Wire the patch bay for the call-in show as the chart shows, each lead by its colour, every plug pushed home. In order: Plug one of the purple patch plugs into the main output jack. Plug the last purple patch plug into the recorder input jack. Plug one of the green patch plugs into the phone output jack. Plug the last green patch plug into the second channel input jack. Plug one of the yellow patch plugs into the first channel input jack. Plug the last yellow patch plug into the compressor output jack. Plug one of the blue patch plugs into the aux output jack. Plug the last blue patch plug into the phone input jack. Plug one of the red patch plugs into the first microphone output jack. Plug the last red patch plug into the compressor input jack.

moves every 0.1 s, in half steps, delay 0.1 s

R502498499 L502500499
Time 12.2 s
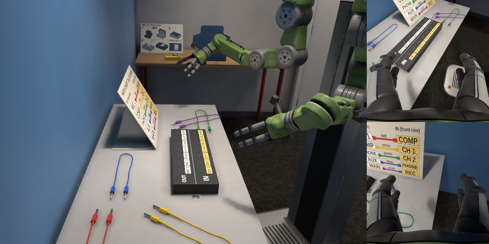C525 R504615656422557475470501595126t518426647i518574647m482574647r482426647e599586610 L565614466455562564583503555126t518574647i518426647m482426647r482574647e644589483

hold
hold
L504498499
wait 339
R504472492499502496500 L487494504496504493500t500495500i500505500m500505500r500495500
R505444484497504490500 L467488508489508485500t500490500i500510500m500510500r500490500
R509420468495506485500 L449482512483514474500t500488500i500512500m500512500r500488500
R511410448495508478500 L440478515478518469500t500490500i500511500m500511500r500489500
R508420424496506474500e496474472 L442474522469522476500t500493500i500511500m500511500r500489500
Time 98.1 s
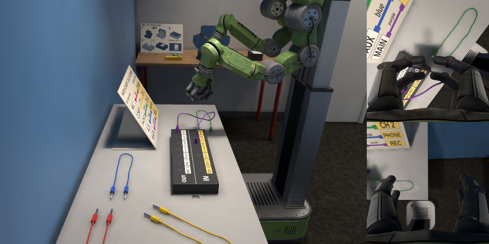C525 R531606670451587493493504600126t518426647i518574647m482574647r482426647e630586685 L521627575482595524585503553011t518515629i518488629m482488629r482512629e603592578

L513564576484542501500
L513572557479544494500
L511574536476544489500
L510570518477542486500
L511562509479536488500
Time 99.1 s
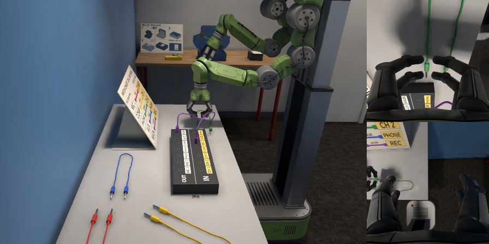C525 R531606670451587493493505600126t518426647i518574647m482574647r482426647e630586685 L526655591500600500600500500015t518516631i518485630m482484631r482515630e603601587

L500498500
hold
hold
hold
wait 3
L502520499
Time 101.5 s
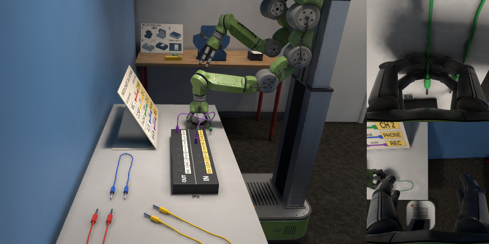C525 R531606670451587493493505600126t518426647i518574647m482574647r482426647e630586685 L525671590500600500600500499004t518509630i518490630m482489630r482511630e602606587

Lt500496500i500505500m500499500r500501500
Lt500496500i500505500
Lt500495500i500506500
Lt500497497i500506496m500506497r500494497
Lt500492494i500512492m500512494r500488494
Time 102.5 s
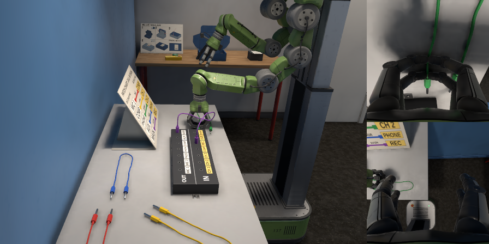C525 R531606670451587493493505600126t518426647i518574647m482574647r482426647e630586685 L525669590500600500600500499000t518507631i518493631m482491629r482508629e603605587

L502456499i500509495m500507497r500494497
L500454500t500495497i500508495m500506497
L500464500r500494497
L502480499
L502494499
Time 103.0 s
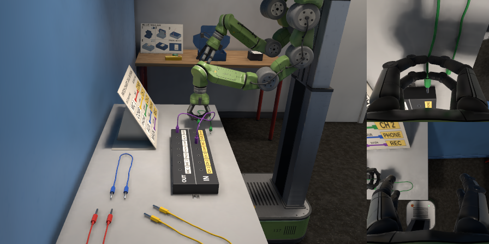C525 R531606670451587493493505600126t518426647i518574647m482574647r482426647e630586685 L525660590500600500600500499000t518507631i518493631m482491630r482509630e602603587

hold
hold
hold
L501474496
L498446488
L493418479m500507496r500493496
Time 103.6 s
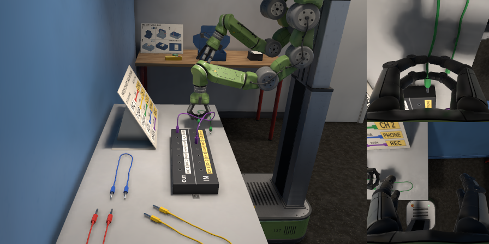C525 R531606670451587493493505600126t518426647i518574647m482574647r482426647e630586685 L525658590500600500600500499000t518507631i518493631m482491630r482509630e602602587

L492402473t500493495i500510493m500509495r500491495
L488396462t500492495i500512493m500510494r500490495
L485398450500500500500t500491494i500513491m500512493r500489493
L479408439502494506500i500515490m500513492r500487492
L474420431507484515500t500489493i500516489m500515491r500486491
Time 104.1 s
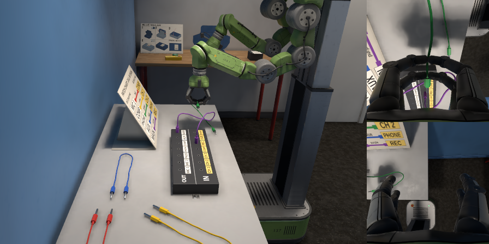C525 R531606671451587493493505600126t518426647i518574647m482574647r482426647e630586685 L522633582499600500600501499000t518507631i518493631m482491630r482508630e597592584

L471438427512472526500t500491494i500514491m500512493r500488493
L472454429515464535500t500492495i500513492m500511494r500490494
L475468432520462538500t500491494i500514491m500512493r500488493
L475476434523462539500t500490493i500516489m500514492r500487492
L478482436526462538500t500489493i500517489m500514491r500486491
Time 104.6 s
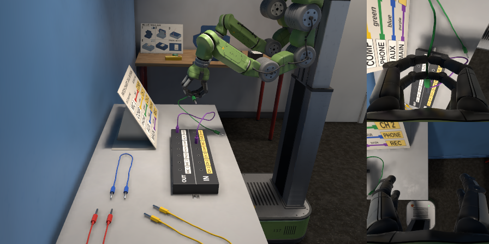C525 R531606670451587493493505600126t518426647i518574647m482574647r482426647e630586685 L514618563474596509594523525000t518507631i518493631m482491630r482508630e598590577

L478486438528464535500
L478488438532466534500
L479490439534466535500
L481492439536468535500
L483494438538470534500
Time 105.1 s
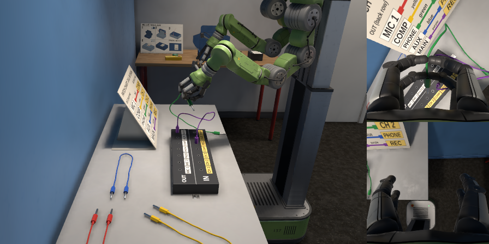C525 R531606670451587493493505600126t518426647i518574647m482574647r482426647e630586685 L506614547441579520570537561000t518507631i518493631m482491630r482508630e604596570

L482494436540472534500
L482496436544474533500
L482502434546478534500
L481512433546480534500
L484530434547484531500
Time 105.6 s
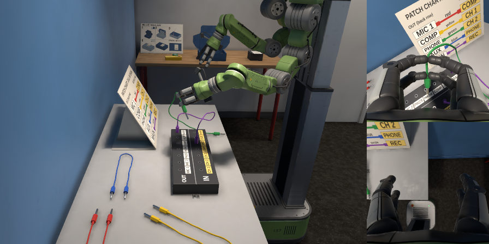C525 R531606670451587493493505600126t518426647i518574647m482574647r482426647e630586685 L500612530417548527542524587000t518507631i518493631m482491630r482508630e607599564

L488548441547486529500
L491566457536490522500i500517488
L494576475524492516500
L500566492511496509500
L503548501
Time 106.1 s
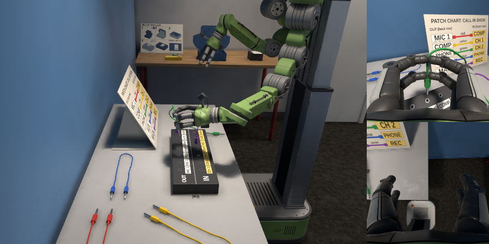C525 R531606670451587493493505600126t518426647i518574647m482574647r482426647e630586685 L496625516406518530530499595000t518507631i518493632m482491630r482508630e605601556

L501522504500500500500t500490493i500515490m500512493r500488493
Lt500493496i500510494m500508496r500492496
L501498504t500494497i500509495m500506497r500493497
hold
Lt500496497i500507495m500505497r500495497
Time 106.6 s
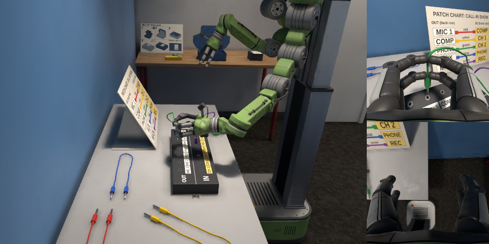C525 R531606670451587493493505600126t518426647i518574647m482574647r482426647e630586685 L496631515406517530530498595000t518507631i518493632m482491630r482509630e604602554

hold
L501498504
hold
hold
L501496504
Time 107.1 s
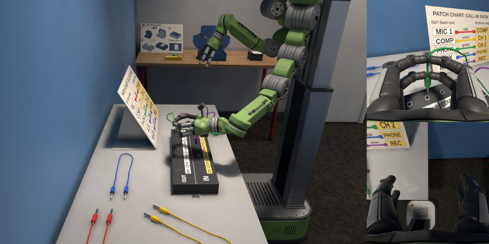C525 R531606670451587493493504600126t518426647i518574647m482574647r482426647e630586685 L496632516406517530530498595000t518507631i518492632m482491630r482509630e604602555

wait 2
L503498501
hold
L503506501
L504518501
L504526501
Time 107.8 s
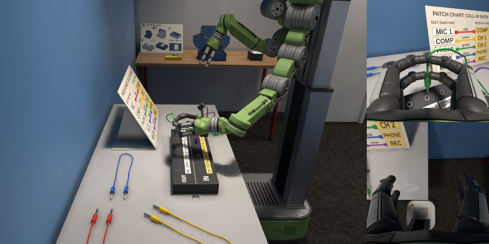C525 R531606670451587493493504600126t518426647i518574647m482574647r482426647e630586685 L496632516406517530530498595000t518507631i518492632m482491630r482509630e604602555

L504524501
L503520501
L501516502
L503516503
L509514501
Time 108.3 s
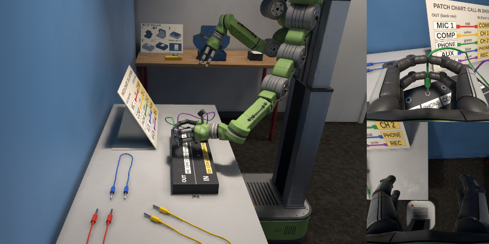C525 R531606670451587493493504600126t518426647i518574647m482574647r482426647e630586685 L497638516406517530530498595000t518507631i518492632m482491630r482509630e603602553

L509510501
hold
L503500501t500495497i500509495m500506497r500494497
Lt500494496m500507496r500493496
hold
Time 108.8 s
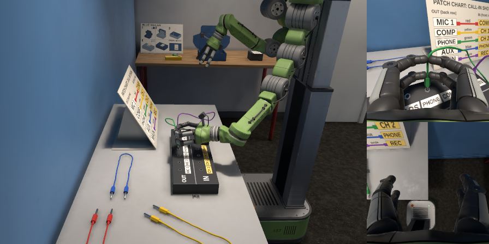C525 R532606670451587493493505600126t518426647i518574647m482574647r482426647e630586685 L498641516406517530530498595000t518507631i518492632m482491630r482509630e603602553

Lt500493495i500511493m500509495r500491495
Li500512493m500510495
L503504503498500494500t500492495i500513492m500510494r500490494
L503510503494500481500m500511494r500489494
L506520505492500473500t500491494i500514491m500512493r500488493
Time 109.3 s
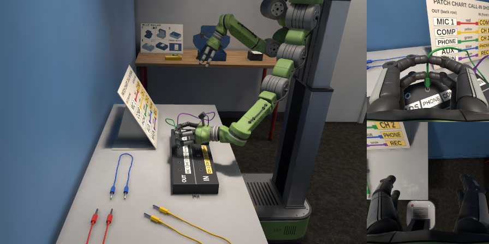C525 R531606670451587493493505600126t518426647i518574647m482574647r482426647e630586685 L498641516406518529530498596000t518507631i518493631m482491630r482509630e603602553

L506526505493500471500i500515491
L503530503494500473500t500490494i500515490m500513492r500486492
L501528502493500477500t501490493i500516489m500514491r500486491
L505530503495500483500t501489493i500517489m500515491r500485491
L505530503499500490500r500485490
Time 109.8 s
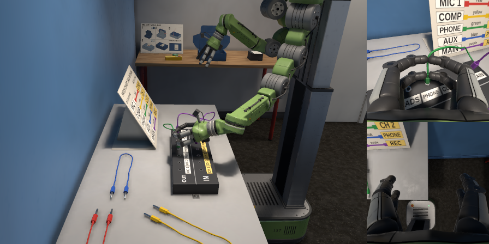C525 R532606671451587493493505600126t518426647i518574647m482574647r482426647e630586685 L498645516412540527529499596000t518507631i518493631m482491630r482509630e602601554

L504522501m500515490
L505516503
L507514502r500484490
L507508502
L507504502
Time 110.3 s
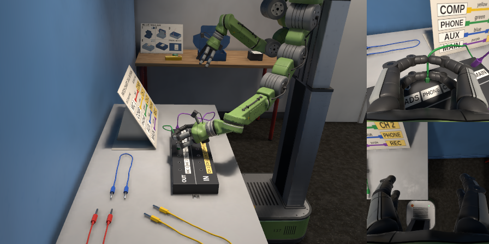C525 R532606671451587493493505600126t518426647i518574647m482574647r482426647e630586685 L498647516414543527529499596000t518507631i518493631m482491630r482509631e602601554

hold
hold
hold
Lt500491493i500515490m500513491r500486491
Lt500498496i500506494m500506495r500494495
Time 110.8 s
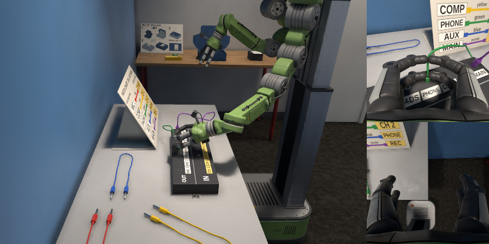C525 R531606670451587493493505600126t518426647i518574647m482574647r482426647e630586685 L498647516414543527529498596000t518507631i518493631m482491631r482509631e602601555

Lt500506499i500496498m500497499r500503499
Lt500508500i500492500m500494500r500507500
Lt500508501i500490501m500493500r500507500
L503504501t500506501i500493501m500493501r500507501
Lt500502501i500497501m500493502r500504501
Lm500496501r500501500
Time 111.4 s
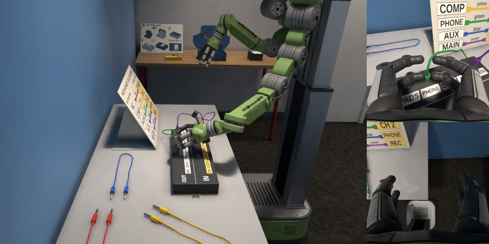C525 R532606670451587493493505600126t518426647i518574647m482574647r482426647e630586685 L498648516414544527529498596016t518516630i518484631m482486630r482515630e602601555

L506492500t500499500i500501500m500500501r500499500
L520482496m500502500
L531474492
L535470491
L529476493
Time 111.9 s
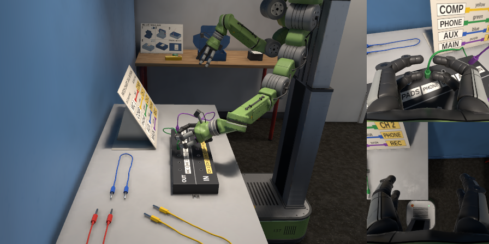C525 R531606670451587493493504600126t518426647i518574647m482574647r482426647e630586685 L501645515414544527529498596015t518516631i518484631m482484631r482516630e604601556

L514486498
L504496501
hold
hold
L512478513501502497500t500504500i500495500m500496500r500504500
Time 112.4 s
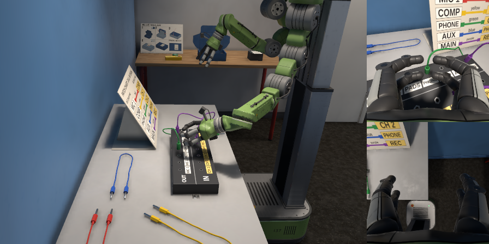C525 R531606670451587493493504600126t518426647i518574647m482574647r482426647e630586685 L505642514414544527529498596015t518516631i518485631m482484631r482516630e607602556

L527456527500504494500
L543438545500506487500i500496500
L553432561502506480500
L548432573503502468500
L536440577500496458500
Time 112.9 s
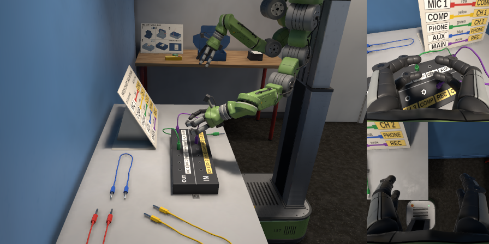C525 R531606670451587493493504600126t518426647i518574647m482574647r482426647e630586685 L513632522419551529531494595024t518520631i518480631m482480631r482519630e612601564

L514450571493490452500
L492460563488486447500e471468515
L478468557485482446500e452466507
Re497506499 L472474553482476449500
L477478553478470455500
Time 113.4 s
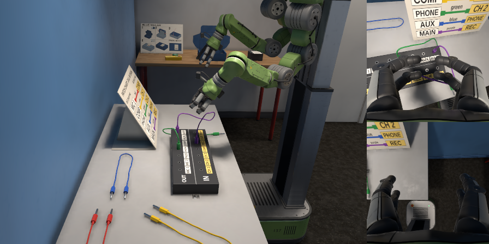C525 R532606670451587493493504600126t518426647i518574647m482574647r482426647e630586685 L516621539446582517516491598024t518520631i518480631m482480631r482520631e609594571

L487482559473468460500
L515490575472472471500
L544500589473480479500
L561510594473492487500
L566518592471500494500
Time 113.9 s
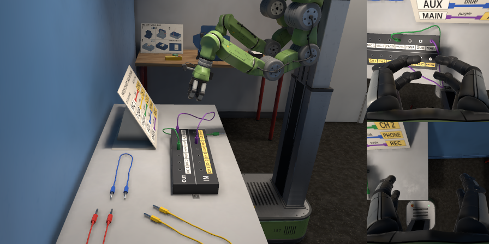C525 R531606670451587493493504600126t518426647i518574647m482574647r482426647e630587685 L516618554472595488492510599024t518520631i518480631m482480631r482520631e604588580

Re498498501 L572532584473504502500e583536531
L578542574480504510500
L580558557489496520500
L579570538500486527500
L570582510512476532500
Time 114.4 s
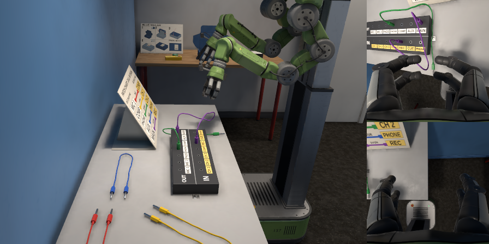C525 R531606671451587493493505600126t518426647i518574647m482574647r482426647e630587685 L536627576468588466488532594024t518520631i518480631m482480631r482520631e628596586

L557588487521468533500
L542584472526468530500
L532572469527472527500
L524556476522482523500
L516540485515490516500
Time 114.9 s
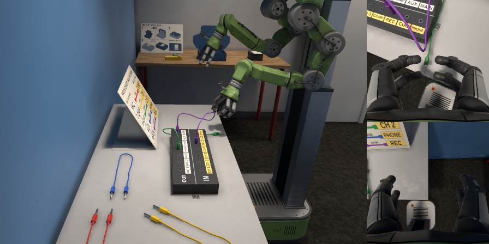C525 R532606670451587493493505600126t518426647i518574647m482574647r482426647e630587685 L549648574453583470458509591024t518520631i518480631m482480631r482520630e654600583

L508522493
hold
hold
hold
hold
L500500500
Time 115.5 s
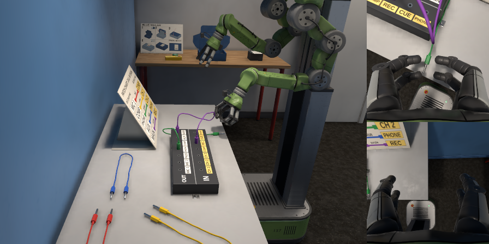C525 R532606670451587493493505600126t518426647i518574647m482574647r482426647e630587685 L551653572449582474454500589024t518520631i518480631m482480631r482520630e660599584

L499502498
hold
hold
hold
L485512492
L468526485
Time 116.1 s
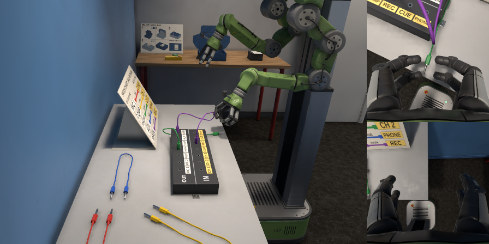C525 R532606670451587493493505600126t518426647i518574647m482574647r482426647e630587685 L550653571449582474454500589024t518520631i518480631m482480631r482520630e659600585

L461542481
L463552482
L475546487
L490536495
L499524498
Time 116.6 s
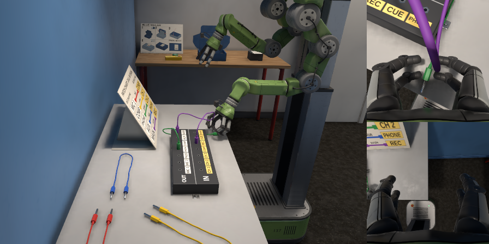C525 R531606670451587493493505600126t518426647i518574647m482574647r482426647e630587685 L541665567449582474454500589024t518520631i518480631m482480631r482520630e650604587

L503514501
hold
L503504501
hold
Lr500501501
Lt500495500i500503500m500502501r500498501
Lt500493500i500505500m500505501r500496501
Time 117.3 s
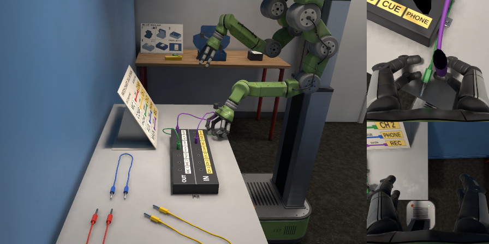C525 R532606670451587493493505600126t518426647i518574647m482574647r482426647e630587685 L541667567449582474454500589024t518520631i518480631m482480630r482519630e650605587

Lt500495500i500505500r500495500
Lt500497500i500505500m500505500r500495500
Lt500498500i500505500m500505500r500495500
Lt500498500i500505500m500505500r500495500
Lt500497500i500505500m500499500r500501500
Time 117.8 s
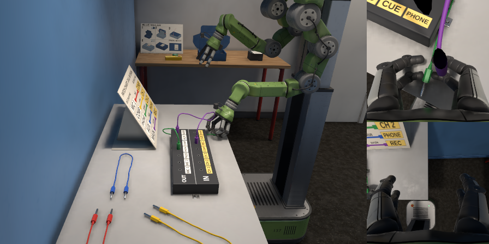C525 R532606670451587493493505600126t518426647i518574647m482574647r482426647e630587685 L541667567449582474454500589011t518513631i518486631m482485630r482515630e650605587

Lt500497500i500505500m500499500r500501500
Lt500496500i500505500
L502504499t500496500i500505500
Lt500496500
Lt500496500
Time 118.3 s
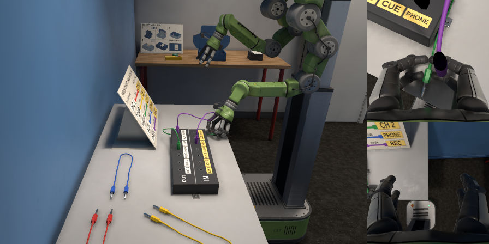C525 R532606670451587493493505600126t518426647i518574647m482574647r482426647e630587685 L541667567449582474454500589000t518508631i518493631m482485630r482515630e649605587

Lt500500499i500502498m500501500r500499500
Lt500500498i500504497m500503499r500497499
L503502501t500499498i500505497m500504499r500496499
L499500509
L495498516501500497500
L487498527503500495500
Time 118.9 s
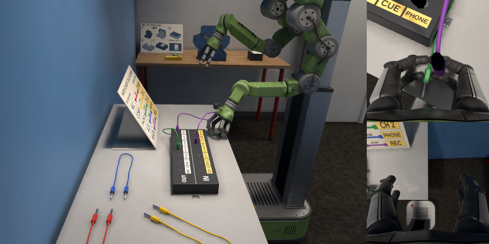C525 R532606670451587493493505600126t518426647i518574647m482574647r482426647e630587685 L541667568449582474454500589000t518508630i518495630m482485630r482514630e649605586

L482498535503500495500m500503499
L481498539503500495500
L483500539505500494500
L481500539504502492500
L481500539504502492500
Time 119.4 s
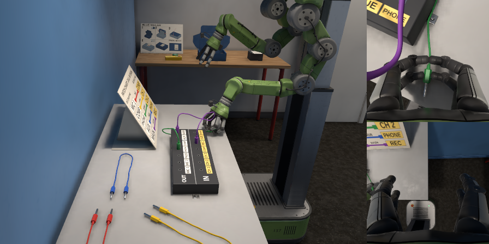C525 R531606670451587493493505600126t518426647i518574647m482574647r482426647e630587685 L537667577453585476454500589000t518508630i518495630m482486630r482513630e643606585

L481500539505500494500t500499499i500503498
L482500537505500494500
L487500531503500495500
L491500524
L495502512
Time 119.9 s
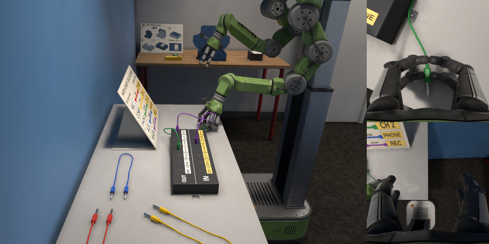C525 R531606670451587493493505600126t518426647i518574647m482574647r482426647e630587685 L532668586458588478455500589000t518508630i518495630m482486630r482513630e634606585

L499504504
hold
hold
L502502499
hold
Li500502498
